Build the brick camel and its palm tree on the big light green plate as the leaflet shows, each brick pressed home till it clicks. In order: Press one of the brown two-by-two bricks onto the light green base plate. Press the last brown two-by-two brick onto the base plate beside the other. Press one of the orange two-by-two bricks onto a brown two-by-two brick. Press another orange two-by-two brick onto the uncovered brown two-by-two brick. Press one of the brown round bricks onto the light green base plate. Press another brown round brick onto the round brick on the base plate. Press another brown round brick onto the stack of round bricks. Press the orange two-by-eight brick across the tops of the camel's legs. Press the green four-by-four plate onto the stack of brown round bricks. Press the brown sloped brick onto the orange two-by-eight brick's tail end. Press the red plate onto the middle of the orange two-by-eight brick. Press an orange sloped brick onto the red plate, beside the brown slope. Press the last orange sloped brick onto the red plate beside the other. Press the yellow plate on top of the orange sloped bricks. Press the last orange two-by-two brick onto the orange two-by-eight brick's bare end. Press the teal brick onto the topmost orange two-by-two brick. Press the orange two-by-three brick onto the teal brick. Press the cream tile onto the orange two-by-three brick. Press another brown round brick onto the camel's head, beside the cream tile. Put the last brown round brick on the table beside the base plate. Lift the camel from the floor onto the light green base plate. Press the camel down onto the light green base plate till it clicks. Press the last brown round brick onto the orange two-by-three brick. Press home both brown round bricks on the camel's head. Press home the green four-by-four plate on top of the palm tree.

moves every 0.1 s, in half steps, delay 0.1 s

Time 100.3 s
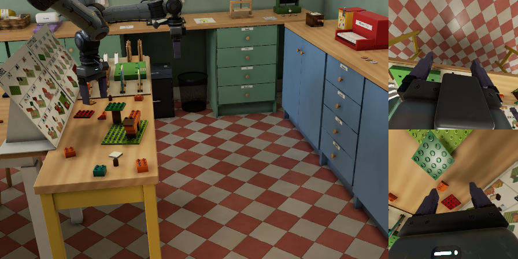C523 R403636636500600500446500416075e396532567 L476627754500600500508500400094e386580762

R440534575500450500500
R448540564500458500500
R462540544500468500500
R480534523500482500500
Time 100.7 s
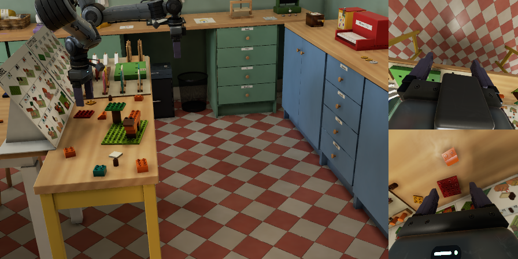C523 R389645654500600500485500401075e400550580 L476627754500600500508500400094e386580762

R493524507
hold
hold
hold
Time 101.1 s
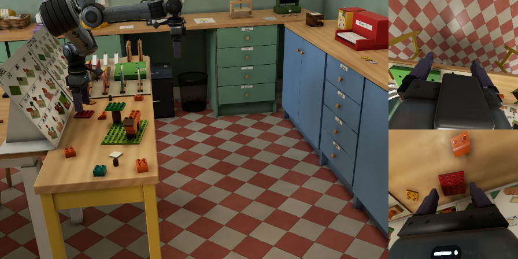C523 R387649656500600499490499400075e400552581 L476627754500600500508500400094e386580762

R501506501
R500516500
R499526501e507504507
R500534500
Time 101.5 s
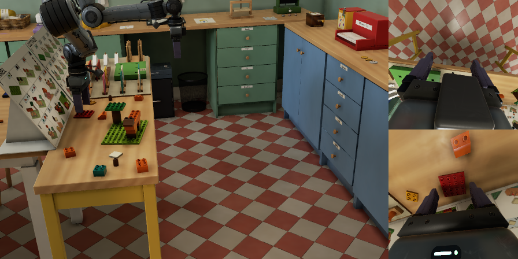C523 R387651656500600500490500401075e400552582 L476627754500600500508500400094e386580762

R501528501
R500518500
hold
R500502500
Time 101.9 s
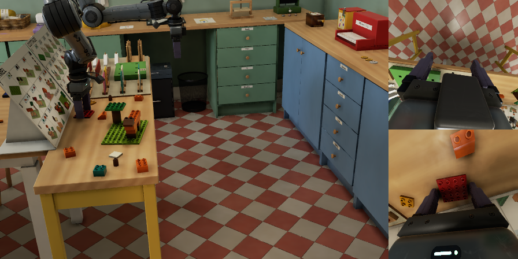C523 R387657656500600499490499401075e401554584 L476627754500600500508500400094e386580762

hold
R500500500501500499479
hold
hold
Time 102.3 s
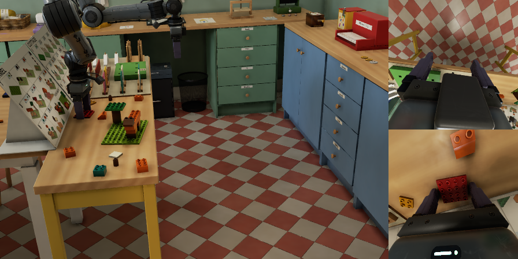C523 R387657656500600500490500401075e401553583 L476627754500600500508500400094e386580762

hold
hold
hold
hold
hold
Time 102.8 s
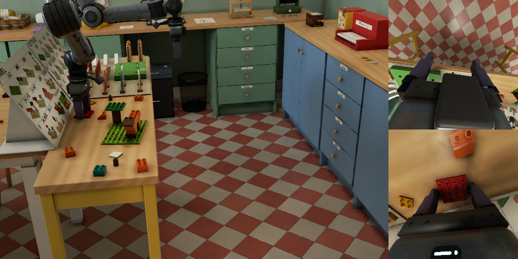C523 R387657656500600500490500401069e401553583 L476627754500600500508500400094e386580762

hold
hold
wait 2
R500486500
R501470499500502500500
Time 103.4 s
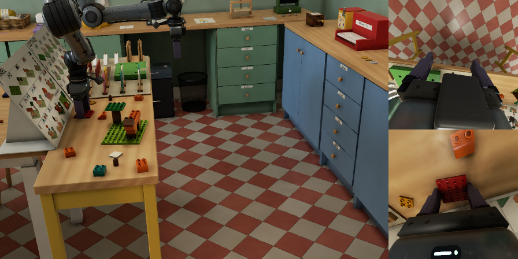C523 R387657656500600500490500401063e401553583 L476627754500600500508500400094e386580762

R511448489499510501500
R521432476499518501500
R539434457500532500500
R555446445500544500500
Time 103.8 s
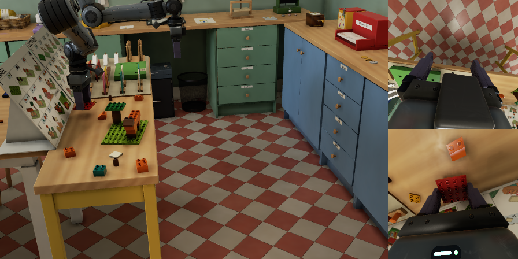C523 R389646653500600500482500402063e400549579 L476627754500600500508500400094e386580762

R565458435499552501500
R569468430499556501500
R570476429500556500500
R570482429500558500500
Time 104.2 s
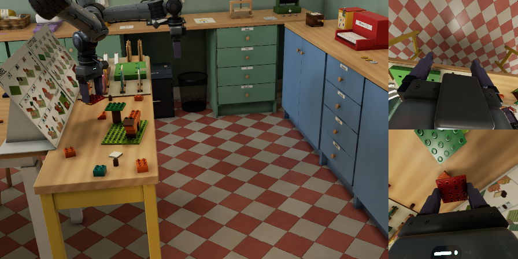C523 R403636640500600500446500416063e397535569 L476627754500600500508500400094e386580762

R572484428500558500500
R573486429500558500500
R572492428500558500500
R572496428499558499500
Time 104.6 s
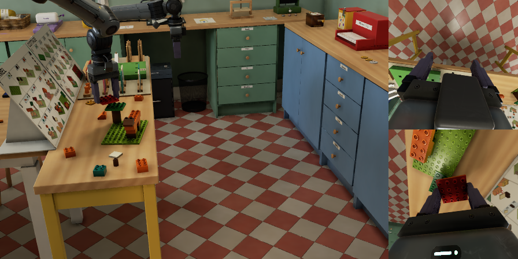C523 R419633623500600500415500448063e394524564 L476627754500600500508500400094e386580762

R572500428499558499500
R568506432500554500500
R558516442500546500500
R544528456499536499500
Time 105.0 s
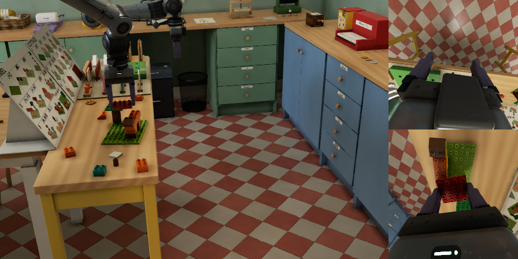C523 R437633606500600500400500494063e395521563 L476627754500600500508500400094e386580762

R524532476499520499500
R507528493500506500500e513510507
R501518499
hold
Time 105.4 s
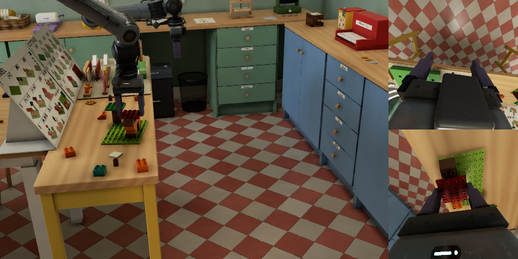C523 R441639601500600500400500507063e396523564 L476627754500600500508500400094e386580762

hold
hold
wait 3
R499500499
R500500497
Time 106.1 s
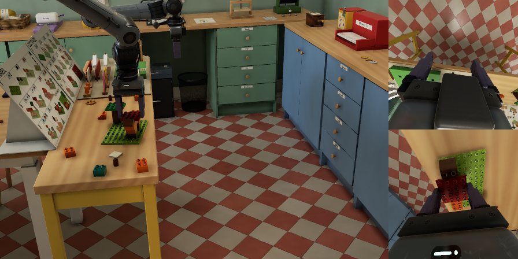C523 R441640601500600500400500507063e397523564 L476627754500600500508500400094e386580762

R500500497
R501502499
R500506500
R499508501
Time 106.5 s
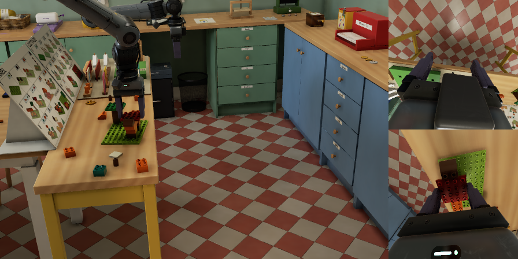C523 R441640601500600500400500507063e397523564 L476627754500600500508500400094e386580762

R500516500
R500524500
R500528500
R499524501
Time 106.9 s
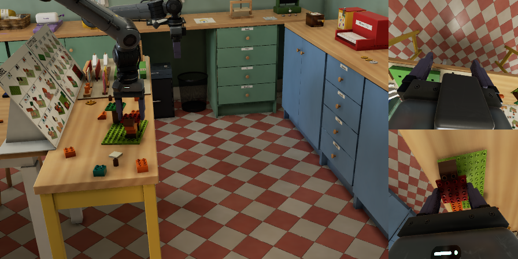C523 R441642600499600500400499507063e397525565 L476627754500600500508500400094e386580762

R497510500
R497498500
R497496500
R500496500
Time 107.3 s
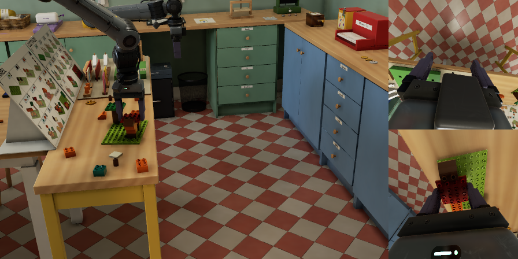C523 R441642601500600500400500507063e397524564 L476627754500600500508500400094e386580762

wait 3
R500498500
R500498500500500500510
R500498500500500500509
hold
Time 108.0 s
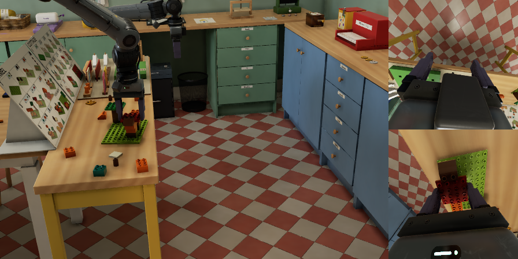C523 R441642601500600500400500507063e397524564 L476627754500600500508500400094e386580762

hold
hold
hold
R500492500
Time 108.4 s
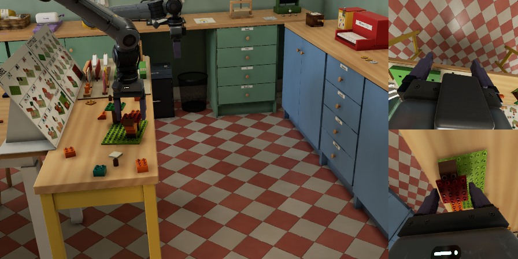C523 R441642601500600500400500507072e397524564 L476627754500600500508500400094e386580762

R500478500
R500462500
R500446500
R494446506500508500500
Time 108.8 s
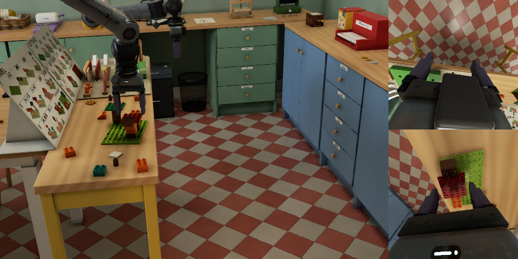C523 R441633601500600500400500507072e395520562 L476627754500600500508500400094e386580762

R485460521501520501500
R471472541501536501471
R458478560500552500500
R447484571499562501500
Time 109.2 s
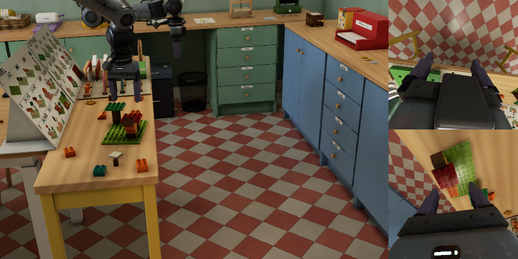C523 R435626609500600500406500533072e393517561 L476627754500600500508500400094e386580762

R442490575500568500500
R441494577500570500500
R441498577501570501500
R444506577501570501500
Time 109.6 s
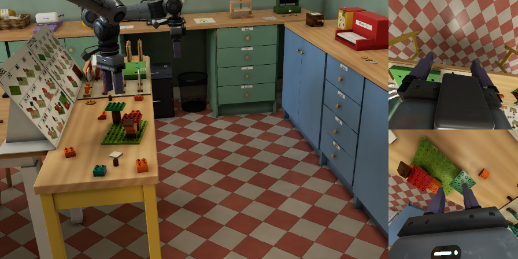C523 R422624626500600500436500577043e396524564 L476627754500600500508500400094e386580762

R444516577499570501500
R445534572500568500500e523566539
R452556565500560500500
R465574547500544500500
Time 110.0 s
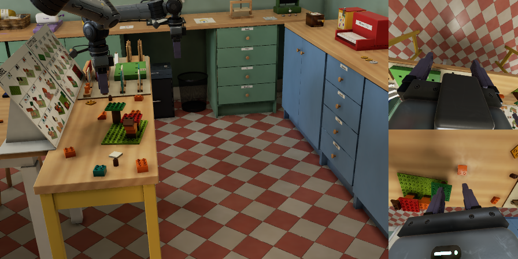C523 R411630640500600500476500597043e399534569 L476627754500600500508500400094e386580762

R478586528500526500500
R487578513500512500500
R497554503
R501528499
